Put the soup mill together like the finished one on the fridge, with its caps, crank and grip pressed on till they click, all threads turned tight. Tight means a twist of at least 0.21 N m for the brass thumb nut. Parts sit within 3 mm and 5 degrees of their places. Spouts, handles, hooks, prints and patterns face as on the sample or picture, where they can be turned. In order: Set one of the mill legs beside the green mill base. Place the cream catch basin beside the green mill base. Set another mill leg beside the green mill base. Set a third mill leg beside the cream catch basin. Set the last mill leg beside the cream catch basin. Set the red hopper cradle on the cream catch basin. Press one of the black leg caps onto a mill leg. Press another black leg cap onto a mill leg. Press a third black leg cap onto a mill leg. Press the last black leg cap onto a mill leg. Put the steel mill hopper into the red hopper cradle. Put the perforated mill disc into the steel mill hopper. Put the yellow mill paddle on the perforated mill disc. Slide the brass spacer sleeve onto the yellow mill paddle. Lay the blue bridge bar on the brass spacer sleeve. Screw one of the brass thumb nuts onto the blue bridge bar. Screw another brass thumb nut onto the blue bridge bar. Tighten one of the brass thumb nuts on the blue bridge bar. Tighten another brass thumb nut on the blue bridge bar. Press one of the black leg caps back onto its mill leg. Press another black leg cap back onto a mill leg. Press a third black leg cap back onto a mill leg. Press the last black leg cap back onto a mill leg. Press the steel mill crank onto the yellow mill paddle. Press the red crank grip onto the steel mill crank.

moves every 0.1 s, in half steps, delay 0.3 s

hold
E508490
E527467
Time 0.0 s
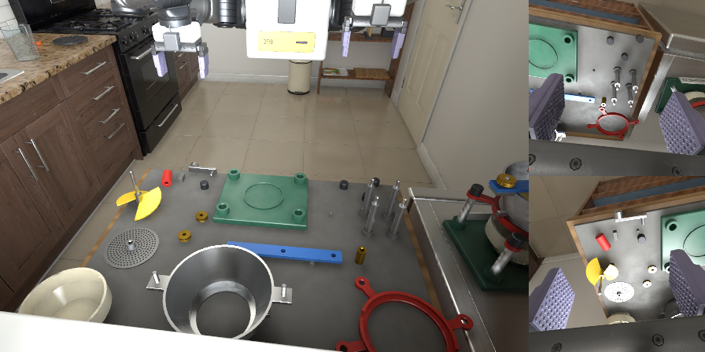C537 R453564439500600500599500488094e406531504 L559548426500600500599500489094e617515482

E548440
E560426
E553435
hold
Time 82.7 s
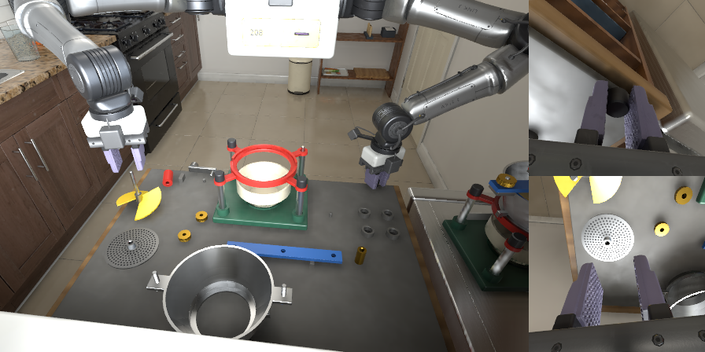C537 R437586374500600500599500515034e385523435 L577629414499600500592500540020e646541425

R535522456497526488500 L463432496
R540524447496528486500 L441434497e465478456
R540526445496530484500 L423442497e445482436
R540526445494532485500 L415444495e434484431
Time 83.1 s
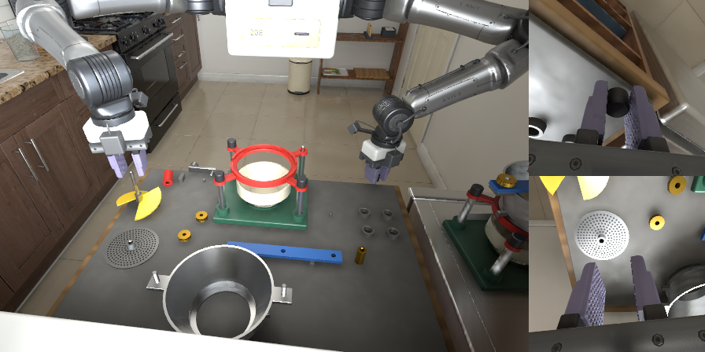C537 R441589369505600499600495504028e388526430 L574621414499600500592500540020e646537424

R540526445494532487500 L415444495500500500500e428484434
R542526445496530484500 L417444497e425480438
R542526443496530484500 L417446497e421478442
R542526443494532485500 L417446495e422476448
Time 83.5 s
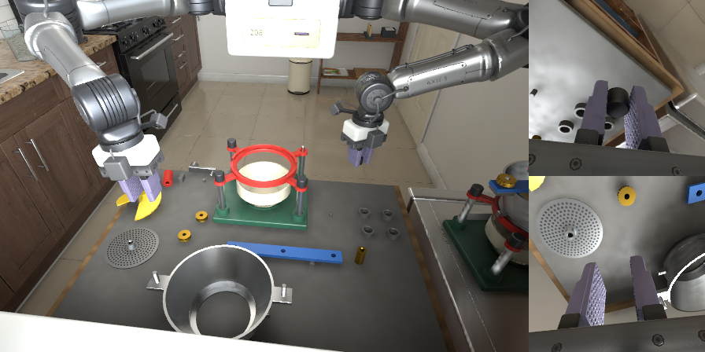C537 R450595357515599493597484482028e396532423 L558608413500600500592500540020e633533410

R542526445494532485500 L417450495500500500500e418476453
R540524447496530486500 L419460495e417482459
R537522450496528486500 L427478496e424490466
R528516463495522491500 L453502497
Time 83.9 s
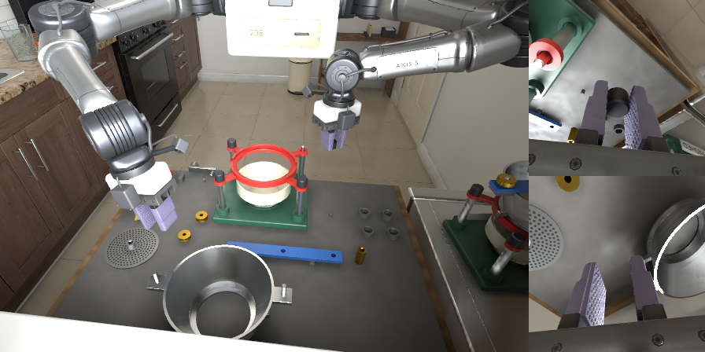C537 R459600345524596486588472460028e406538417 L539595413500600500592500540020e615528398

R516512478497514494500 L482522500
R509506491 L496520500
hold
R500498498 L500500500
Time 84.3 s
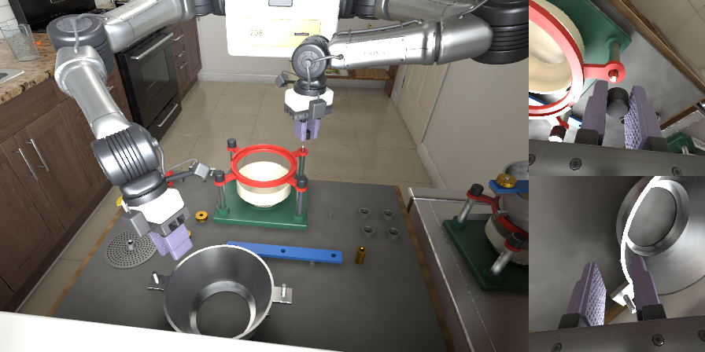C537 R466605335529593479576464446028e413542413 L526593412500600500592500540020e603528393

hold
hold
hold
R502510498 L500510500
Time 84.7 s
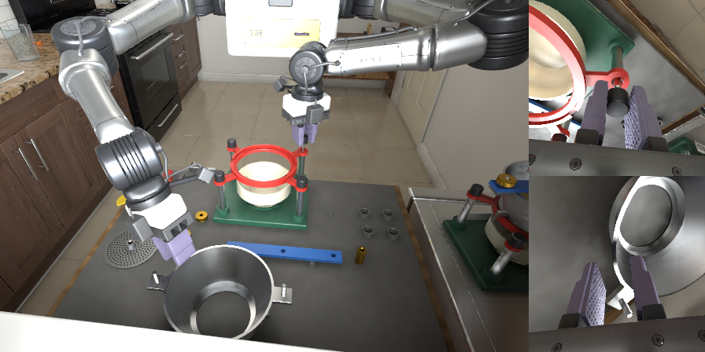C537 R467605335529593479575464445028e413542413 L526594412500600500592500540020e603529393

R506520495498500498500 L502518500
R511532495 L502520500
R513538492 L500520500
R511532493 L500520500
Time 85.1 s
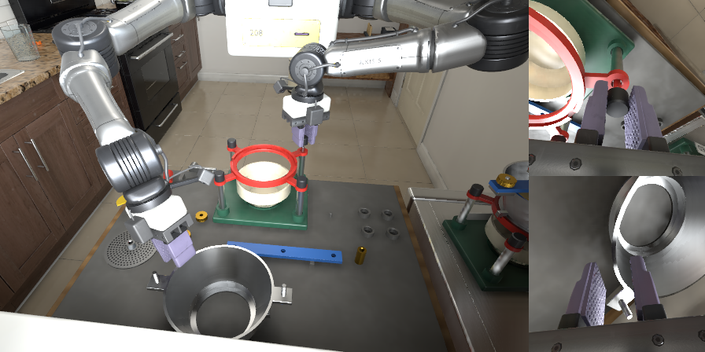C537 R468607334530593478575463445028e414544413 L526597412500600500592500540020e603530393

R506520495 L500520500
R502510498 L500520500
L502524500
R500500502 L502524502
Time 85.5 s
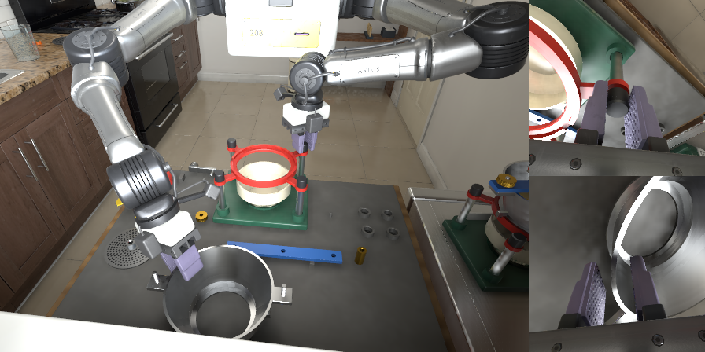C537 R470614333530593478575463445028e418548412 L526600412500600500592500540020e603533393

L502522504
L502514504
L502506504
L502496502
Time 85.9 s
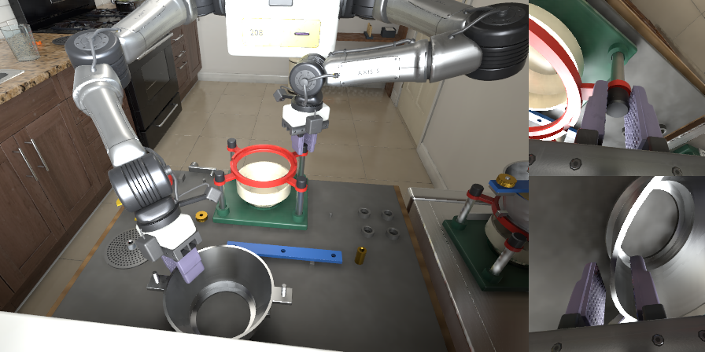C537 R470614332530593478575463445028e419548412 L526601411500600500592501540020e603533393

L500490502
L500488500
hold
hold
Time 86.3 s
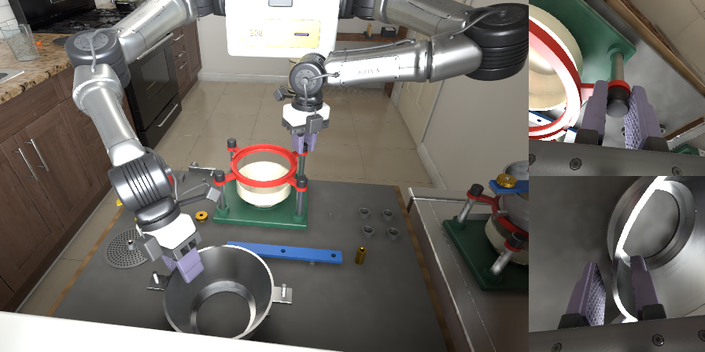C537 R470614333530593478575463445028e418548412 L526600412500600500592500540020e603533393

hold
hold
R502500500500500500472 L502504502
L502510502500500500514
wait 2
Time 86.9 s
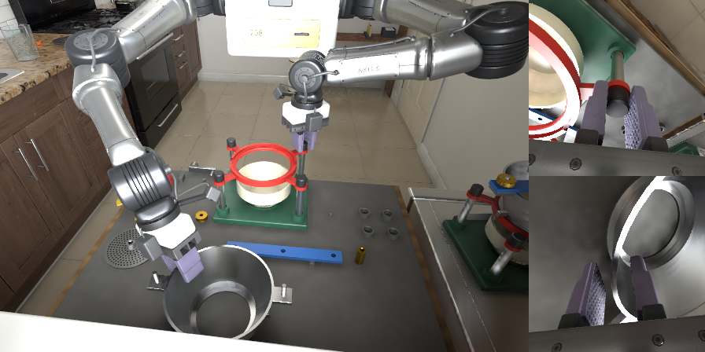C537 R470614333530593478575463445028e419548412 L526599412500600500592500540020e603533393

hold
hold
hold
hold
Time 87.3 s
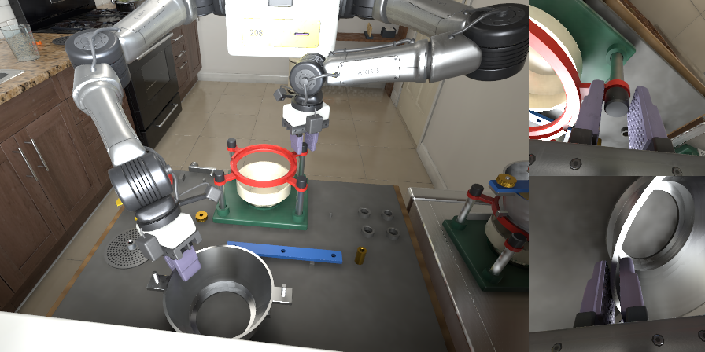C537 R470614333530593478575463445005e419548412 L526600412500600500592500540034e603533393

hold
L500488500e500482498
R500498502 L502472496500498500500e500476500
R500486502 L506454483500492500500e514466502
R500468504e490480499 L514450466500484500500
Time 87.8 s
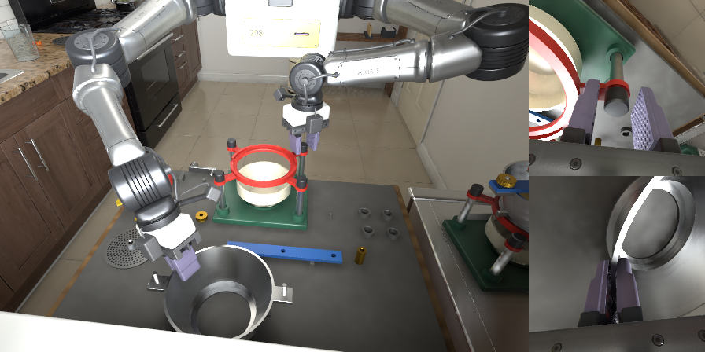C537 R470614333530593478575463445005e419548412 L526600412500600500592500540034e603532393

R504442518e472460505 L526478441500482500500
R508422537 L533512418500482500500
R513428563500500498500 L536532411502482500500
R519436578 L536534411500482500500
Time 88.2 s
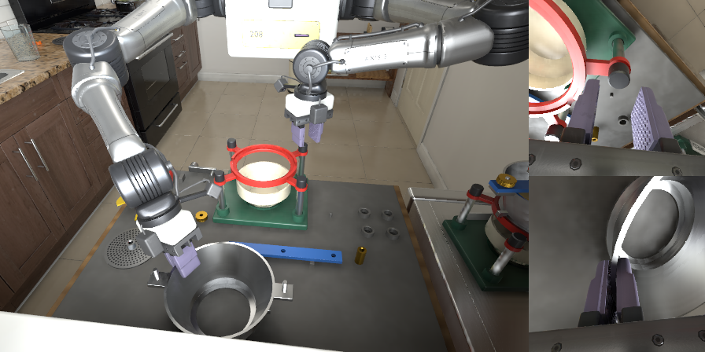C537 R470610334529593479575464445005e416543412 L529591407500600500588500547034e608525395

R521440584 L538534409498482500500
R519438584 L538532409498482500500
R518440587 L538532409500482500500
R519442584 L536534411500482500500
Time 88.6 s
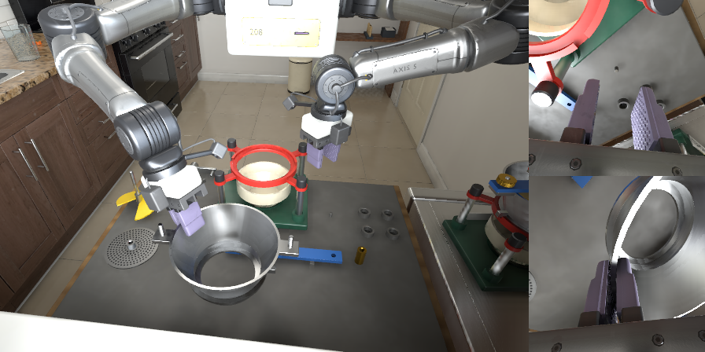C537 R473595348529593478575464445005e404533417 L537597387500600501581500559034e615529398

R521440584e470464523 L536534411498482500500
R521440584e476464521 L537534413498482498500
R520440586e480462520 L532542422498480498500
R520440586 L525552437498482500500e479524492
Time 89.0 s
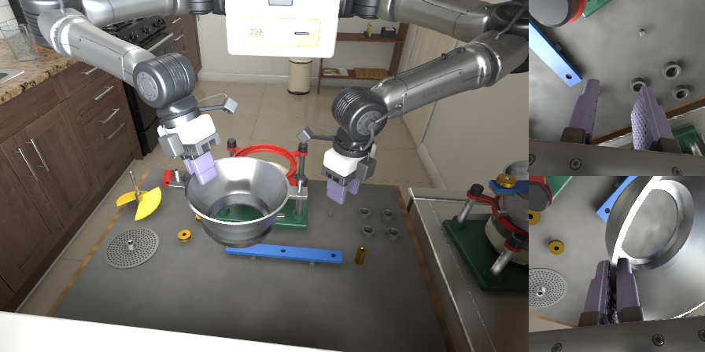C537 R477583367529593478575464445005e396526423 L545605368500600501572500570034e616534399

R520444586 L514548464500488500500
R522450588 L504536485498492500500
R522474590 L498520496498496500500
R522502588500500498500
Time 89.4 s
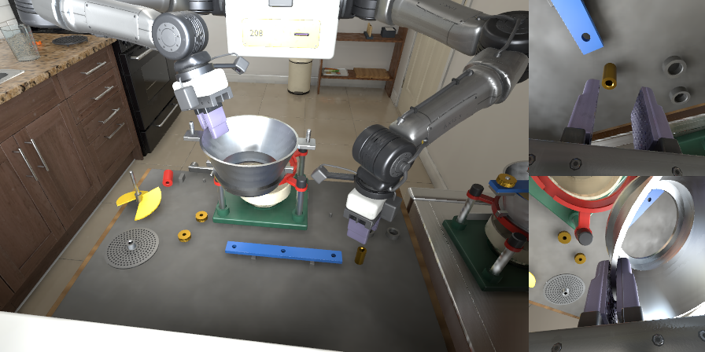C537 R482570386529593478575464445005e393517427 L552615352500600500562500579034e612539398

R515542565 L500500500
R510570537
R506564517e503538494
R503542508
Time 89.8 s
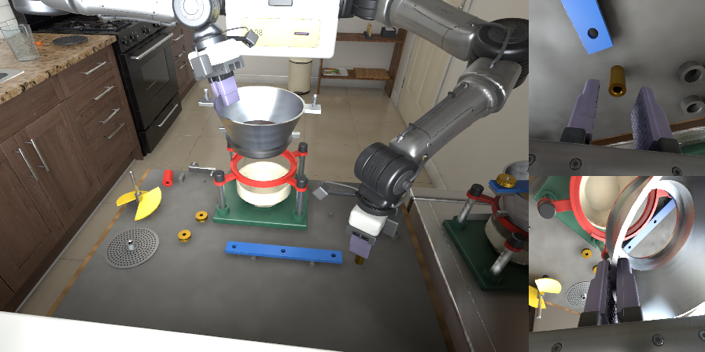C537 R486567405529593478575464445005e392518427 L552618351500600500560500580034e612540398

R500518500
hold
hold
hold
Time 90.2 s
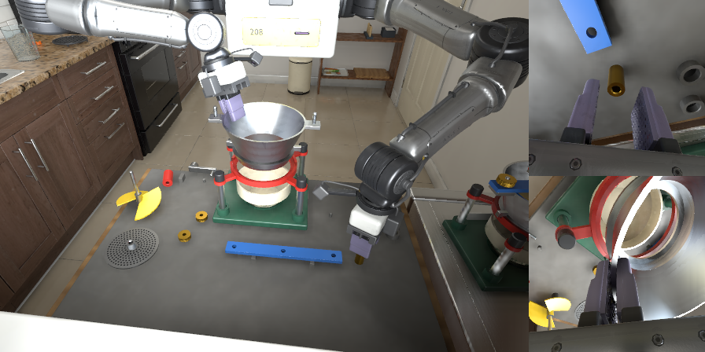C537 R487580409529593479575464445005e393524425 L552618351500600500560500580034e612540398

hold
R500504498497500494500
R498512498497500492500
R498516500
R500516500498500496500
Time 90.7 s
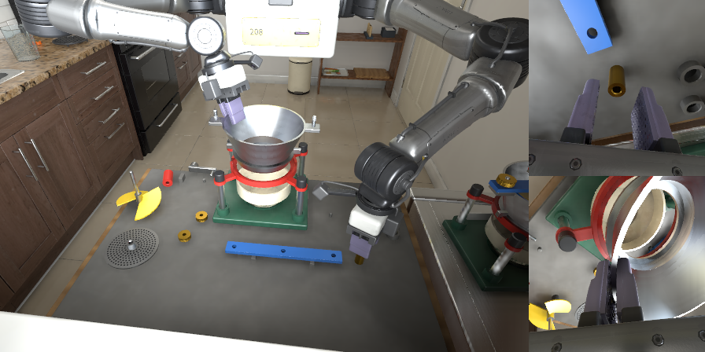C537 R487580408529593478575464445005e393525426 L552618352500600500560500580034e612540398

R502514500
R500514500
R500516500
R500516500
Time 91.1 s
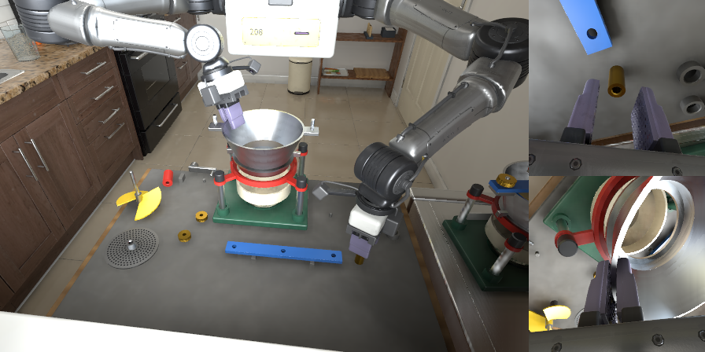C537 R487584408532592478574461445005e392528427 L552618352500600500560500580034e612540398

R500514500
R500512498
hold
hold
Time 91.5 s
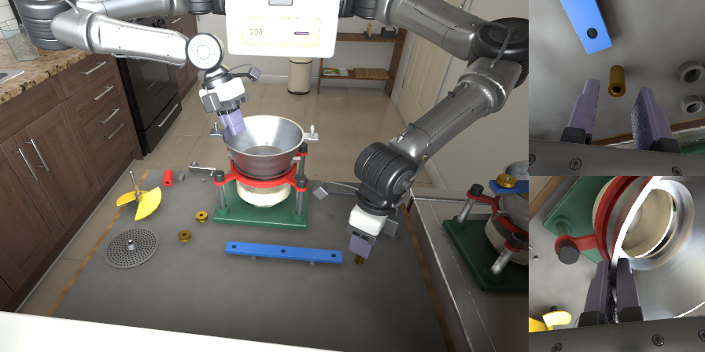C537 R487588409532592478574461445005e392531427 L552618352500600500560500580034e612540398

hold
R500500500500500500513
hold
hold
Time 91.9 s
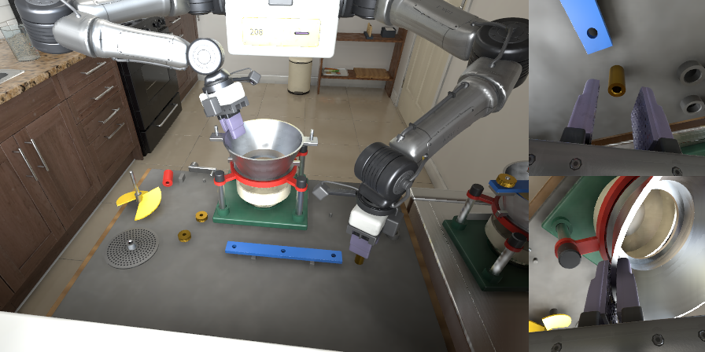C537 R487589408532592478574461445005e392532427 L552618351500600500560500580034e612540398

hold
hold
hold
hold
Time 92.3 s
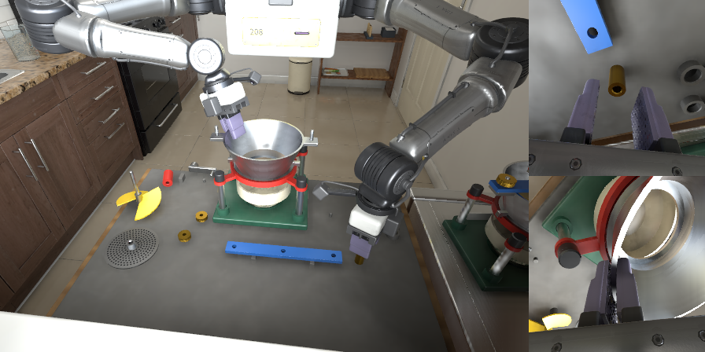C537 R487589408531592478574462445008e393532426 L552618351500600500560500580034e612540398

hold
R496488502
R491470505500500500518
R485444506502496502500e487452511 Le500502500
R480426498504492504500
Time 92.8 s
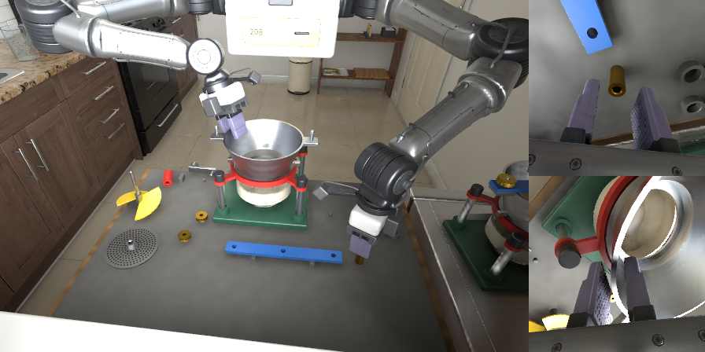C537 R487589409532592478574461445018e392531427 L552618351500600500560500580034e612540398

R463432474507488507500
R444454450509484509500
R432482435509484509500
R428504428507486509500
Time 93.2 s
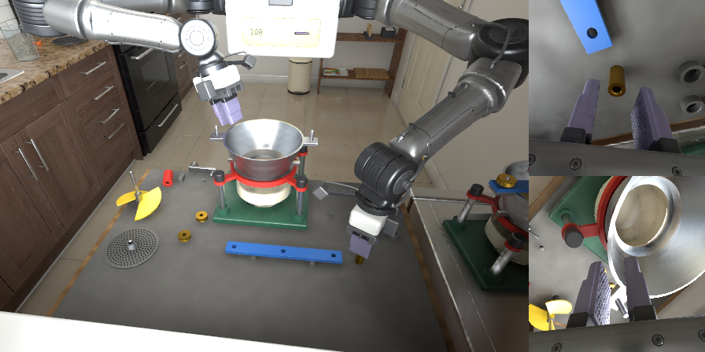C537 R483576408531593481577464447021e388520431 L552618351500600500560500580034e612540398

R428516428507486507500
R428518428507486507500
R428518428507488509500
R427516426507488509500e505500493
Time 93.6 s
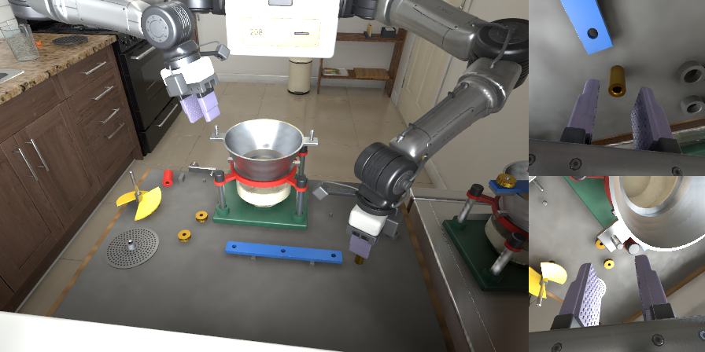C537 R468574394526596490585472455036e384520436 L552618351500600500560500580034e612540398

R427518426507486507500
R428522428505486509500
R432536433507486509500
R437552439507484509500
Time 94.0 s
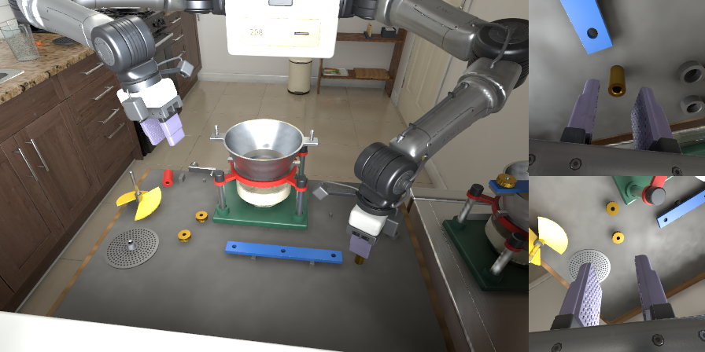C537 R452577378521598498590480462036e385521435 L552618351500600500560500580034e612541398

R446570448507482511500
R459586460507482511500
R473598475507484511500e537538468
R485604488507486511500
